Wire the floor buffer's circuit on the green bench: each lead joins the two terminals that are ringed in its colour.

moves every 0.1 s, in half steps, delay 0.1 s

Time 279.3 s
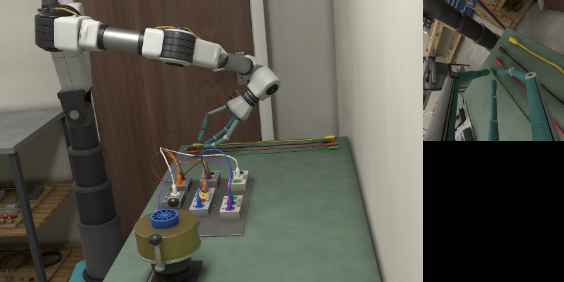C518 R478649720423564503564577498022t500483700i515509699m485509700e467559671

hold
R483506495
R464516489
R450530484
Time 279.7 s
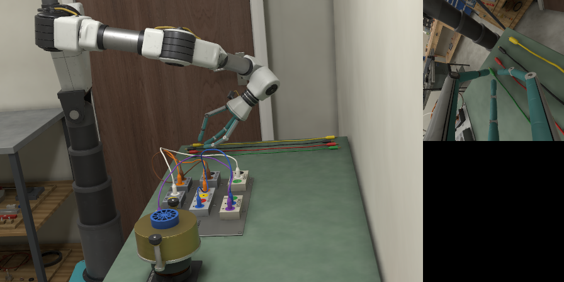C518 R477650720423564503564577498022t500483700i515509699m485509700e466559671

R446538482500502500500
R460538487e491516478
R476534494e496514496
R490520499e500510506
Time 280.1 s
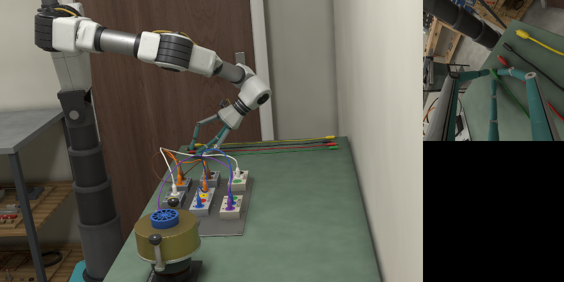C518 R469656716423564503564577497022t500483700i515509699m485509700e464561664

hold
R496504502
hold
Ri501504502m499504501
Ri501505502m499505501
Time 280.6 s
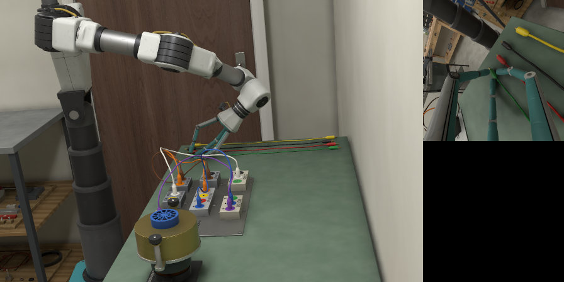C518 R469658717423564503564577497019t500483700i514505699m486505699e464561665

R496498502m499506501
R496490502i502506502
R497486500i502507502m498507502
R496488499500502500500
R497496497
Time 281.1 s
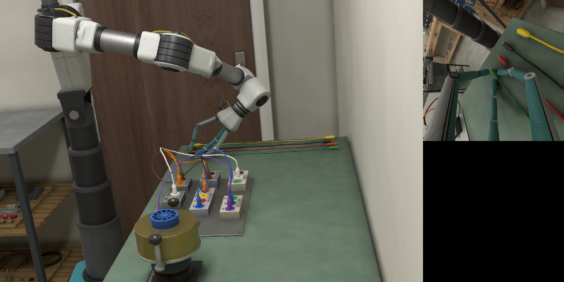C518 R469657716423564503564577497022t500483700i515510700m485510700e464561664

R496506499500502500500
R497510500i501501500m499501500
R496512502i500501500m499501500
R496510502
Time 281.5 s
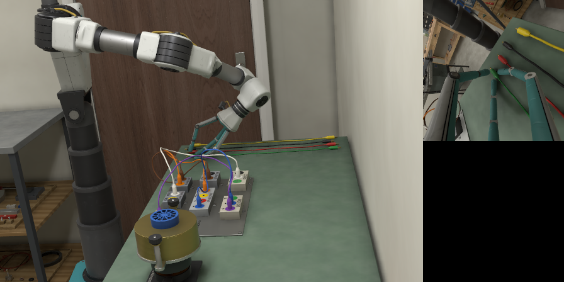C518 R469657716423564504564577497022t500483700i516509700m485509699e464561663

Rm499503501
hold
Rm498505502
Ri501506501m498506502
Ri501507501
Rt500502500i488496499m511496499
Ri483494495m516494495
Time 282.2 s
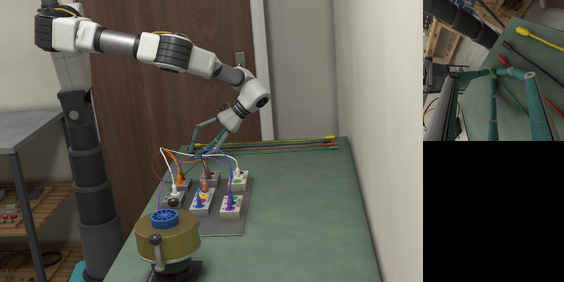C518 R469658716423564504564577497020t500483700i515506699m486506699e464562664

Rt500501500i486494495m514495495
Ri491500497m510499497
Rm510501497
Ri492502498
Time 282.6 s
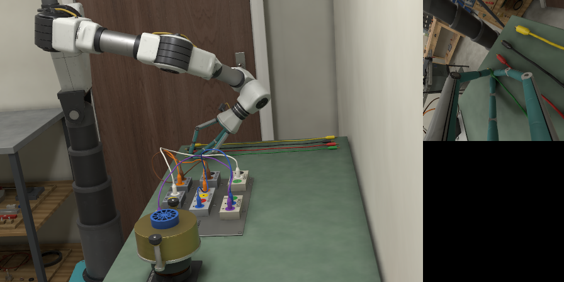C518 R468659716423564504564577497010t500485699i509503698m491503698e464562664

Ri492501498
hold
hold
hold
R497490503
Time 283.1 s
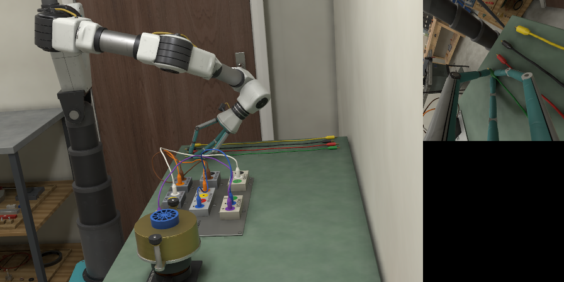C518 R468658716423564504564577497010t500485699i510503698m491503698e464562664

R497482503
R499472501
R499468501
R499468501
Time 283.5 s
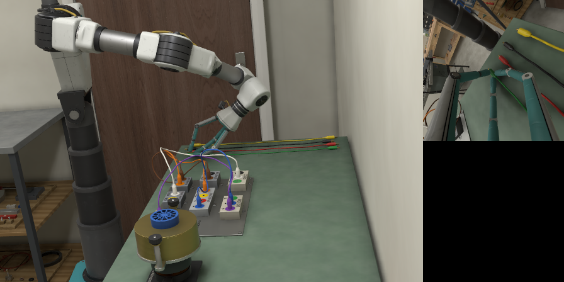C518 R468656716423564504564577497011t500485699i510504699m492504698e464561663

R497472503
hold
hold
R499496501
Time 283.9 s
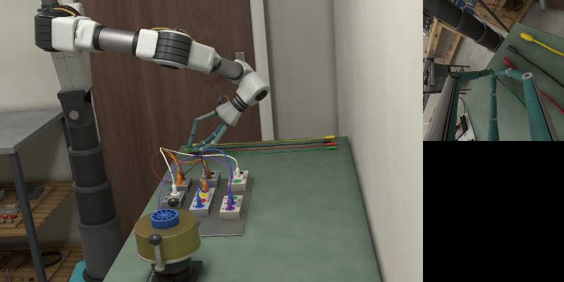C518 R468652716423564504564577497011t500485700i510504699m492504698e464558661

hold
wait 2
R500472497
R501444493499498499500e501462484
R504404487500492489500
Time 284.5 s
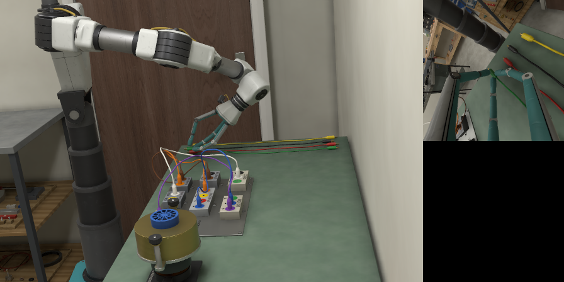C518 R469650716423564504564577497011t500485700i510504699m492504698e464558661

R502376483499482477500
R505364472500474465500
R507368457501470455500e464386421
R512390437504466449500e450398410
